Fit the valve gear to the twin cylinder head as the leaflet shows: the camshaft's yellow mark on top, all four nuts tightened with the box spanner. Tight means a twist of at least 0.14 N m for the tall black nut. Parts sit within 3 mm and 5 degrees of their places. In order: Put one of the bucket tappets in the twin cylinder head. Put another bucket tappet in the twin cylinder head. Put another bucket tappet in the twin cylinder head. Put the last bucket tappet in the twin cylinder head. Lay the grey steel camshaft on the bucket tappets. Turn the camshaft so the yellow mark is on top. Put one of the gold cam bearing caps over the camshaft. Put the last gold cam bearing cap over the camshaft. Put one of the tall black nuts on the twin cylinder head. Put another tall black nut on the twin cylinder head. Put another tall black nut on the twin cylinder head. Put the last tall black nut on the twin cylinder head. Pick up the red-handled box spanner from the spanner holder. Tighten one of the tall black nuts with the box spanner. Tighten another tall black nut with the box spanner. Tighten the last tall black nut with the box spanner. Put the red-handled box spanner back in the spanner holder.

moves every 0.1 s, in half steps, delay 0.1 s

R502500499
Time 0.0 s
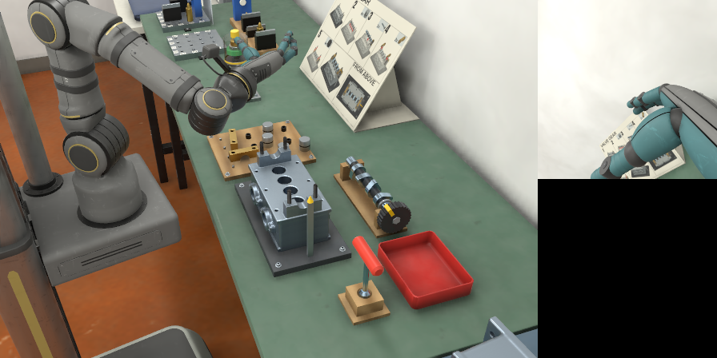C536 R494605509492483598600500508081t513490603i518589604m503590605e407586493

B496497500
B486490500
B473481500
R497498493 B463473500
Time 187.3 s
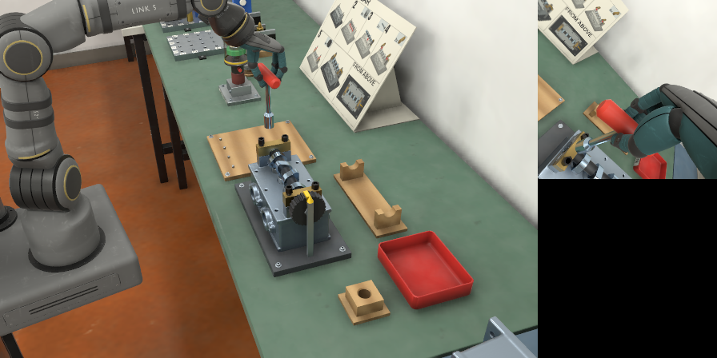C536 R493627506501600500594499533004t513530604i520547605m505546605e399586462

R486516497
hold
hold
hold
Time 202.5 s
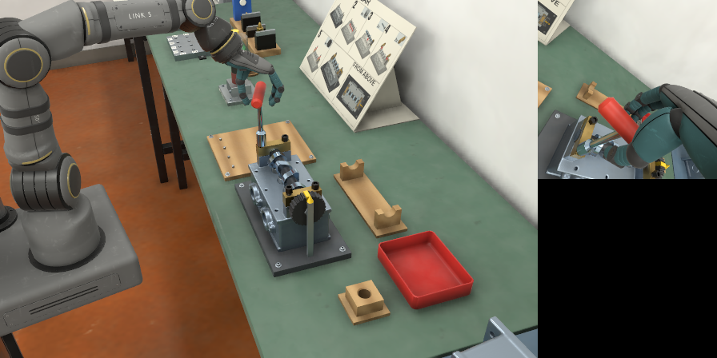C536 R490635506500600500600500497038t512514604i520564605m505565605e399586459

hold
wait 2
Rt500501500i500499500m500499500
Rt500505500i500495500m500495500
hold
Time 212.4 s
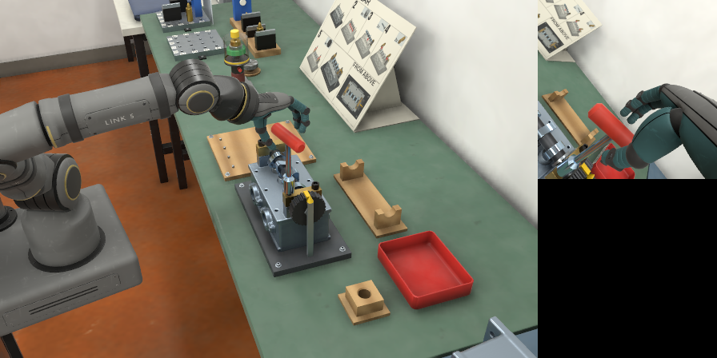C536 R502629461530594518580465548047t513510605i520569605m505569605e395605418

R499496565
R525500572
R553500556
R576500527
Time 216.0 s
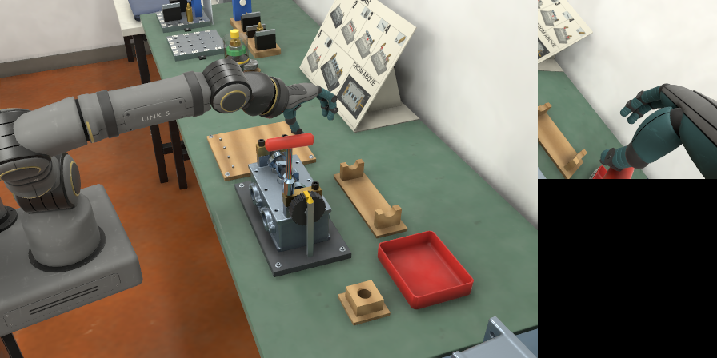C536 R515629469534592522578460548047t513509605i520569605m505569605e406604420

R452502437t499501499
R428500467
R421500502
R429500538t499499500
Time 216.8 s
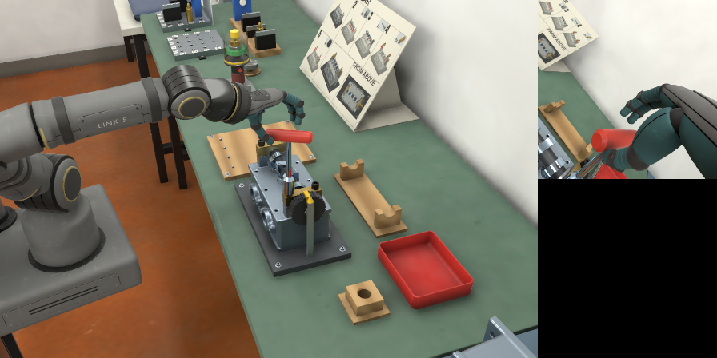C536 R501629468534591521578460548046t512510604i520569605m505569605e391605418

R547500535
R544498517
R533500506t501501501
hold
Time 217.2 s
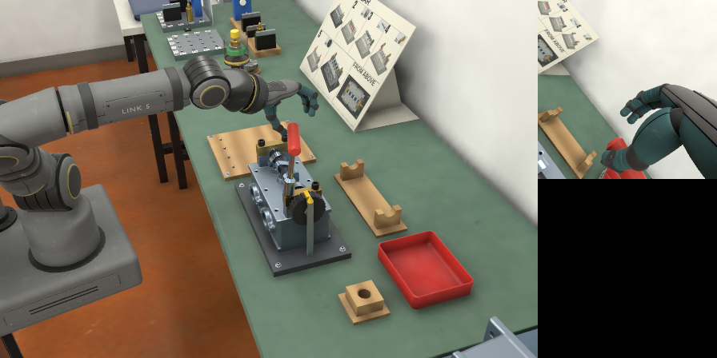C536 R507629474534592522578460548047t512509604i520569605m505569605e399601422

R509500501
hold
Rt500502500
hold
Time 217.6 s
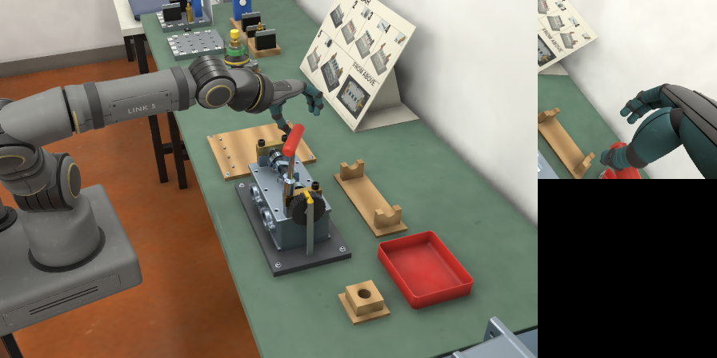C536 R509629474534592522578460548047t513509605i520569605m505569605e401601422

R506500498
R526500485
R546500470t500501499
R547500446
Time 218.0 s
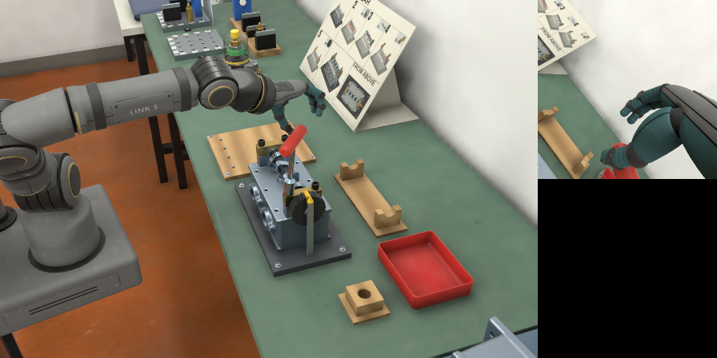C536 R511629473534592522578460548046t513510605i520569605m505569605e402602422

R529502429t499501499
R493500425
R463502431
R436500460t499499500
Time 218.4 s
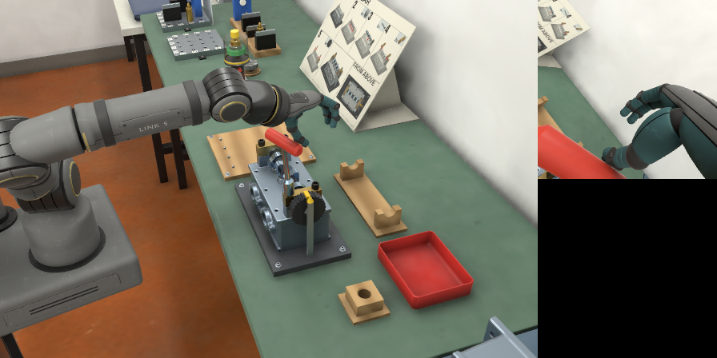C536 R515629462534591522578460548044t513512604i520569605m505569605e405606418

R424500488t499498500
R428500525
R442502554t500498501
R474502573t500498501
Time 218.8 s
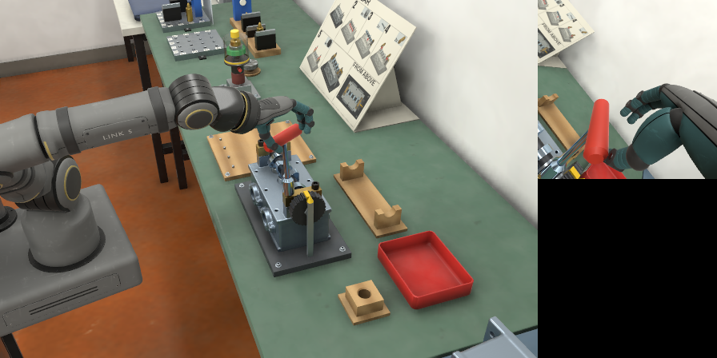C536 R503629460535591522578459548045t512511604i520569605m505569605e394607416

R505502580
R532500567
R545500546t501500500
R547498524t502501500
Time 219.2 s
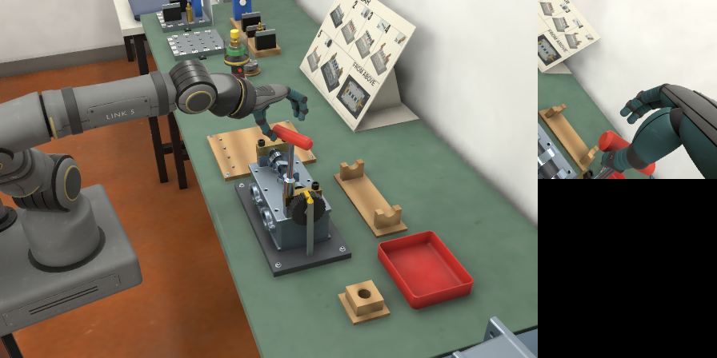C536 R503630472534592521578460548049t511508605i520569605m505569605e394602421

R540500512t502504500
R528500506t502507500
Rt501511500
Rt500514500
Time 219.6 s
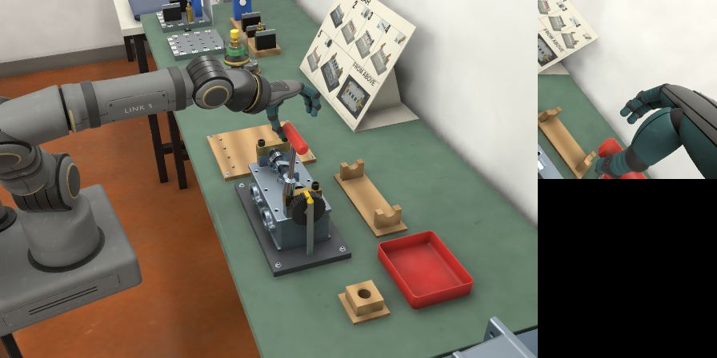C536 R508629474534592522578460548056t514500604i520569605m505569605e400601423

Rt499517500
Rt499518500
Rt499520499
Rt499522499
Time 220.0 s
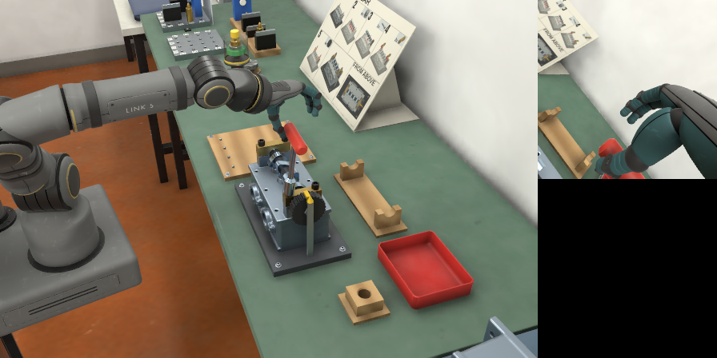C536 R508629474534592521578460548056t514501604i520569605m505569605e400601423

Rt499523498
R507500501t499524498
R497500499t499507500i500498500m500498500
R480500493500500500500t500512500i499495500m500496499
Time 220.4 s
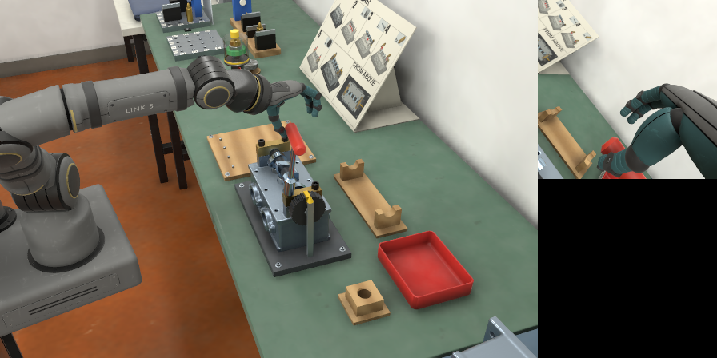C536 R508630473534592521578460548052t513504604i520569605m505569605e400601423

R470502486498506505500t500523498i499490499m500490498
R470506480495516513500t502534494i499485498m499486496
R480510478491524521500t502530492i499487497m499488496
R493512477491528525500t499494501i501505501m500505502
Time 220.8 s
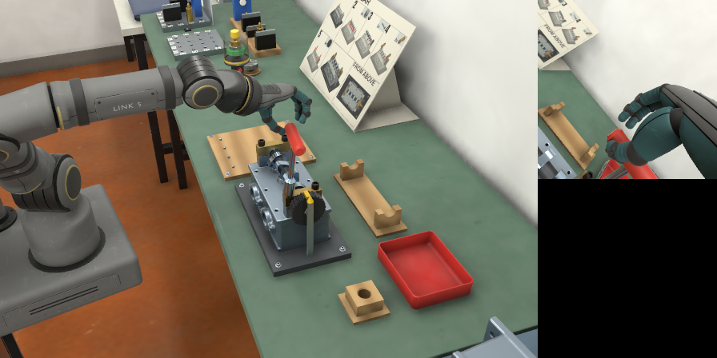C536 R504630471531593518582464545020t514524603i519557604m505557603e396600424

R502512478490530528500t497484503i501509502
R505516474490532528500t497480503i501508501m501509503
R503514477490532528500t498491501i500503500
R502514480490530528500t500499500m500501500
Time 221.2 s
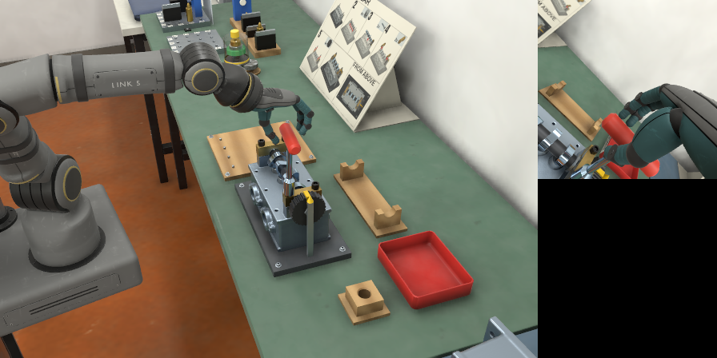C536 R503633467519598509593479531039t512513605i520565605m505564605e395593433

R504514479490530528500t500503500i500499500
R504514479490530528500
R504510483491526521500
R502504490495516513500
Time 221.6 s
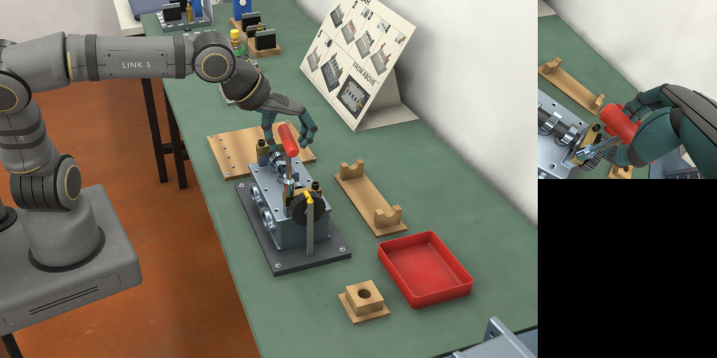C536 R503635463503600502599496515038t512514605i520564605m505565605e398589444

hold
hold
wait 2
Rt500505500i500495500m500495500
hold
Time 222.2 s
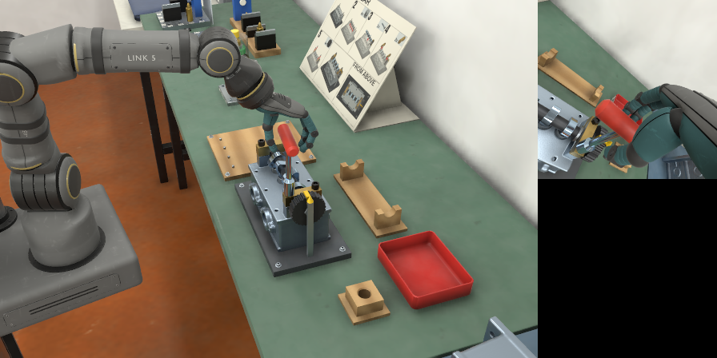C536 R503635462500600500599500510037t512514605i520564605m505565605e400588448

Rt500505500m500495500
Rt500505500i500495500m500495500
Rt500505500m500495500
Rt500505500i500496500m500495500
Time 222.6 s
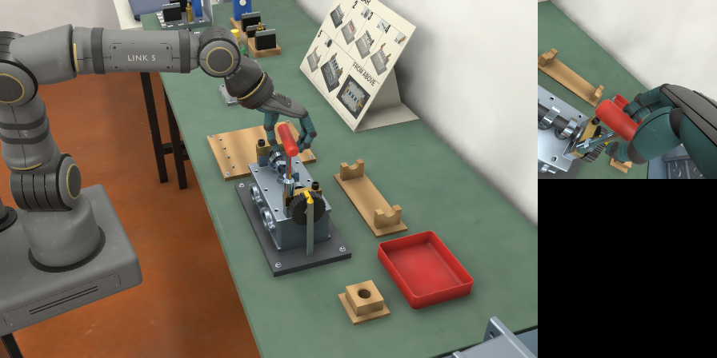C536 R503635462500600500599500510028t513519605i520559605m505559605e400588448

Rt500505500i500495500m500495500
Rt500505500i500495500m500495500
Rt500505500i500495500m500495500
Rt500505500i500495500m500495500
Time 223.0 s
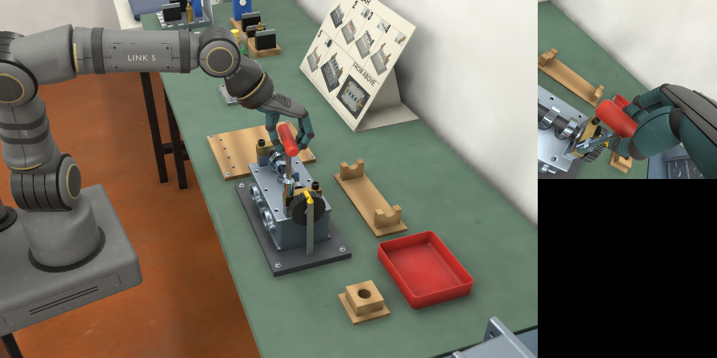C536 R503635462500600500599500510015t513525605i520553605m505553605e400588448

Rt500505500i500495500m500495500
Rt500505500i500495500m500495500
Rt500501500i500499500m500495500
Rt500503499i499498499m500498499
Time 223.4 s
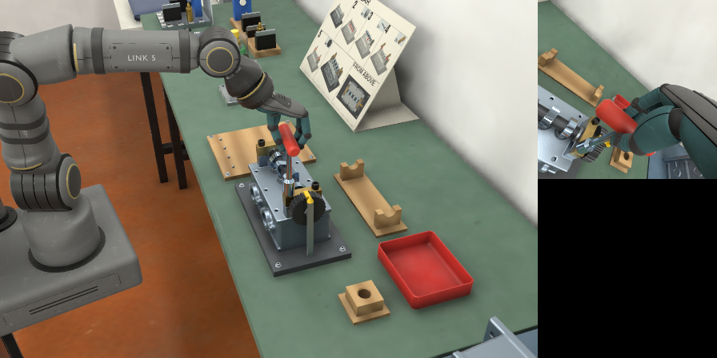C536 R503635462500600500599500510006t513529605i521549606m505548605e400588448

Rt501507498i499496499
Rt501510497i499495499m500498498
Rt501508498i499496499
hold
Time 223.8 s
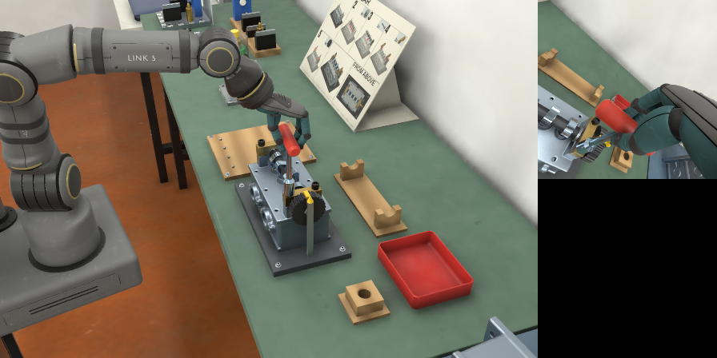C536 R503636462500600500599500510005t513530605i521548606m505546605e400588448

hold
R500482500t501508498
R500462500
R502446499
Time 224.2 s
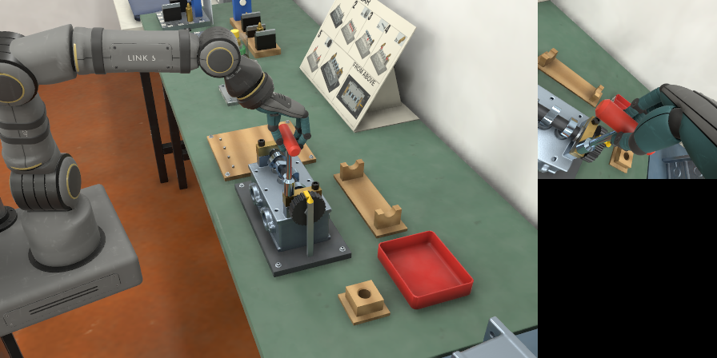C536 R503636462500600500599500510004t513531605i520548606m505546605e400588448

R506442493i499495498
R527454467
R552476437500498500500
R571508414
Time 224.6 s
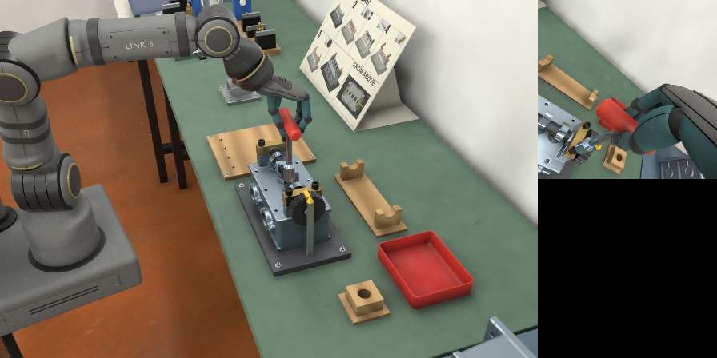C536 R503627462500600500599500510004t513531605i520548606m506546605e401588448

R578538407500498500500
R578558407499498498500e574554433
R575568410499498498500
R572576414499498498500
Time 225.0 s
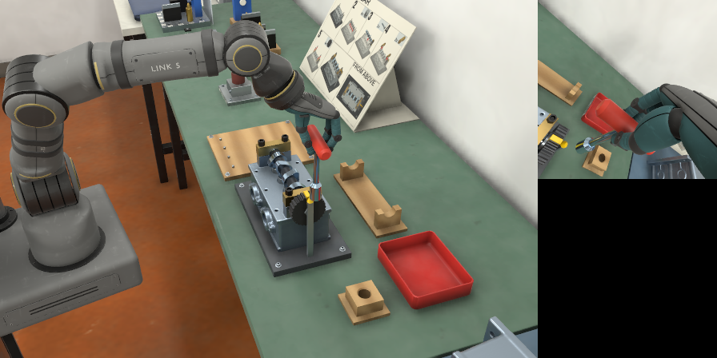C536 R514628448499600500599501512004t513531605i520548605m506546605e413595438

R568582418499498498500
R563590426499496498500
R556598431
R544602445
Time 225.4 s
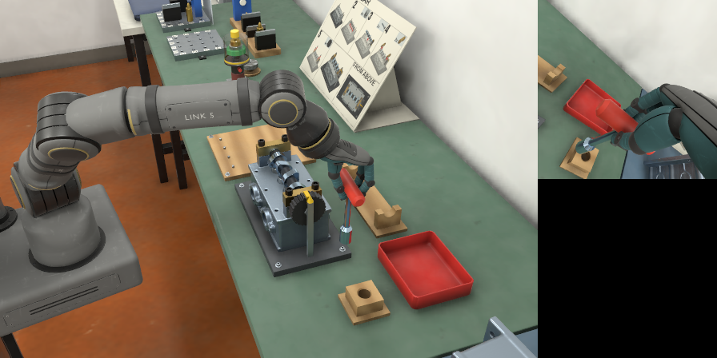C536 R528643433500600500599500513004t513531605i520548605m506546605e425606430

R533598460
R519570477
hold
hold
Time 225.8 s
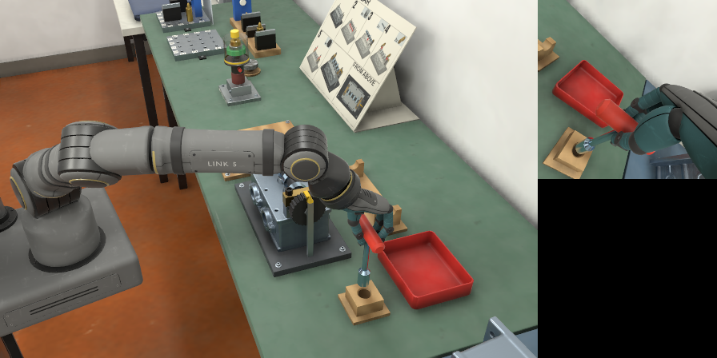C536 R534660425500600500599500514004t513531605i520548605m506546605e431614426

R500500500499500498500
hold
hold
hold
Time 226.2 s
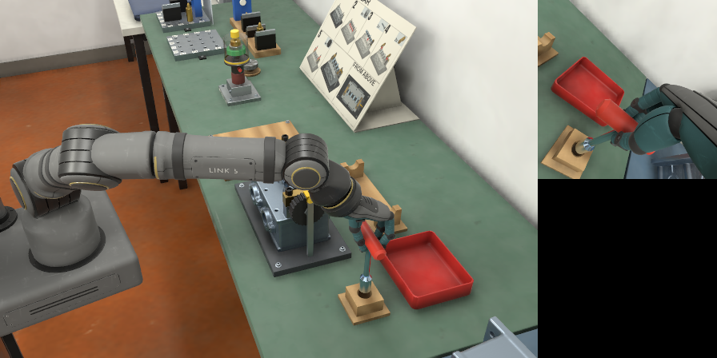C536 R534661425501600500599499514004t513531605i520548605m506546605e431614426

R498508501499496498500
R498516501498492496500
R498524501
R498526501
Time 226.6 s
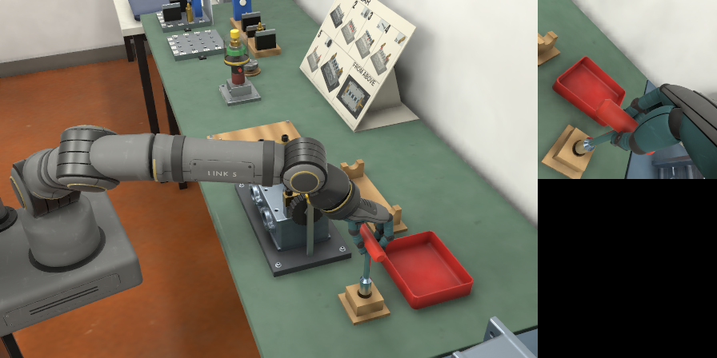C536 R534663425502600499599498517004t513531605i520548605m506546605e430615425

R498530501e500510489
R500532500e500512489
R500528500
R501522502
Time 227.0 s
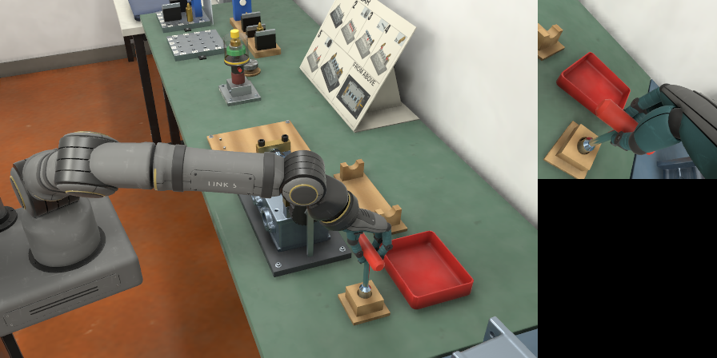C536 R534667424502600499598498518004t513531605i520548605m506546605e430616424

R500512500
hold
hold
hold
R501500502t500504499i500498500m500498500
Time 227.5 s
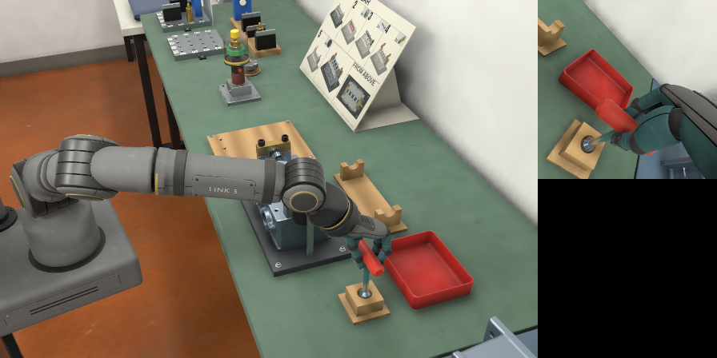C536 R534670424503600499598498518004t513531605i520548605m506546605e430617423

Rt500499500i500499500m500499500
Ri500501500m500501500
Rt500498500i500501500m500502500
Rt500498500i500503500m500503500
R500500500t500497500i500503500m500504500
Rt500492500i500508500m500509500
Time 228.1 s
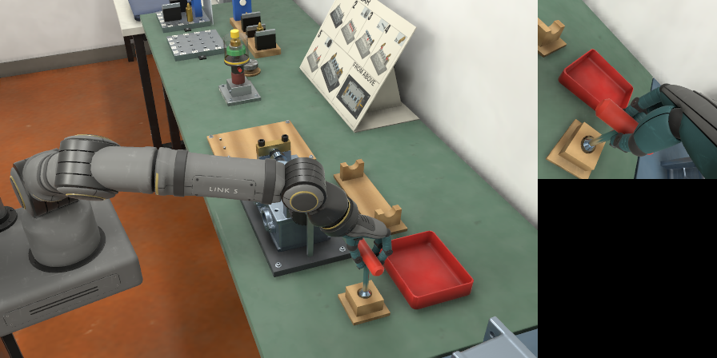C536 R534670425502600499598498518008t512529605i521550606m506548606e430617423

Rt500488500i499513500m500513500
Rt500487500i499513500m500514500
hold
hold
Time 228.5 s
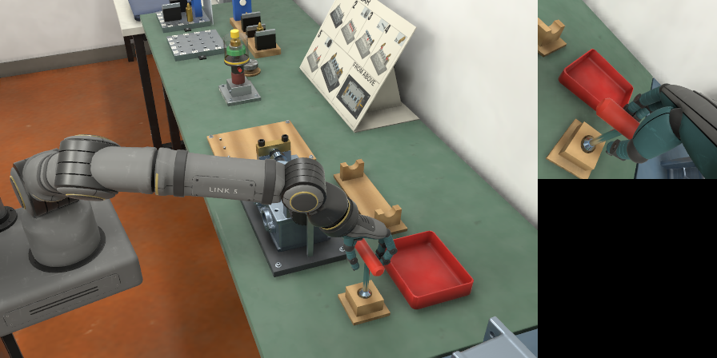C536 R534670424502600499598498518030t512518605i520561606m506560605e430617423

hold
hold
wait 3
R501486502
R501462502
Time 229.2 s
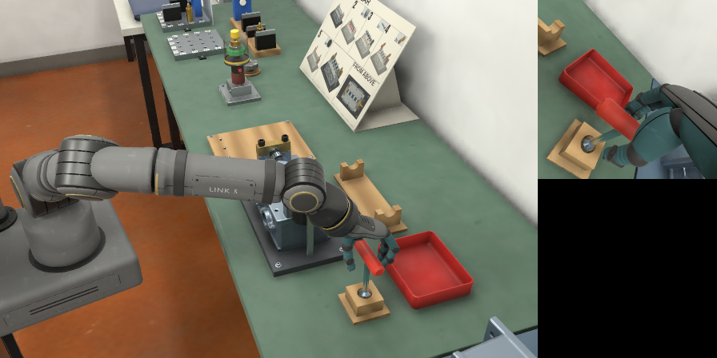C536 R534670424502600499598498518040t512513605i520565606m506565605e430617423

R494438502498500496500
R484422504496500491500
R471420508494500481500
R456426514492500471500
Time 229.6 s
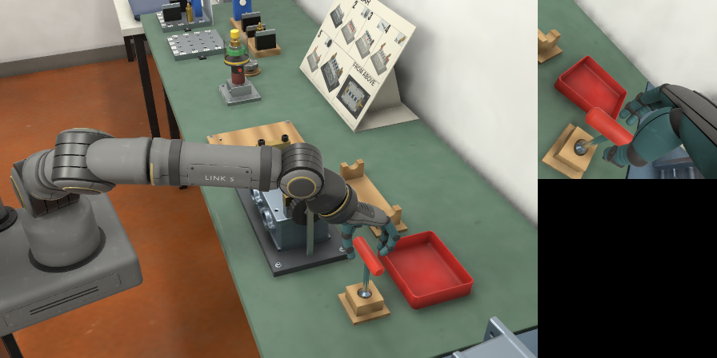C536 R533662425504600499598496518040t512513605i520565606m506565605e428614424

R444436517490500465500
R439444519488500462500
R437446520488500462500
R437448520489500459500
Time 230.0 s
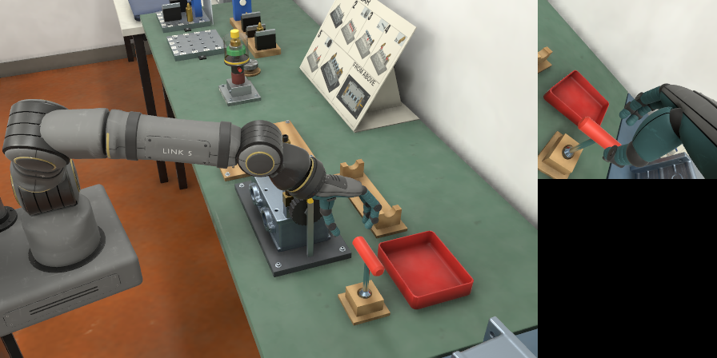C536 R526650427523597493596479518040t512513605i520565606m506565605e412602426

R448458515491500467500
R470476510
R489490505
hold
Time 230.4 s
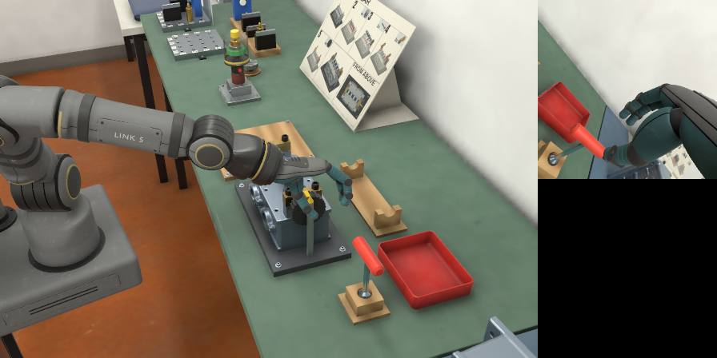C536 R517643429542590488590461520040t512513605i520565606m506565605e398595430

hold
hold
R501500502
hold
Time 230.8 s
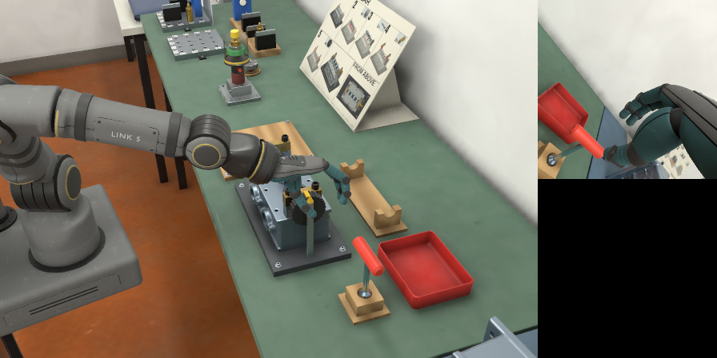C536 R517642429542590488590460520040t512513605i520565606m506565605e397595430

hold
hold
hold
hold
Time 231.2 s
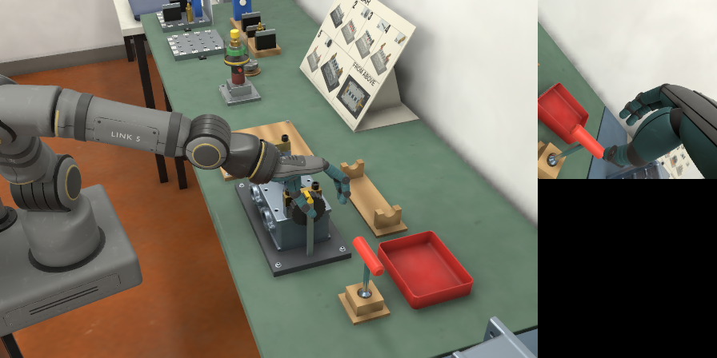C536 R517642429542590488590461520040t512513605i520565606m506565605e397595430

done
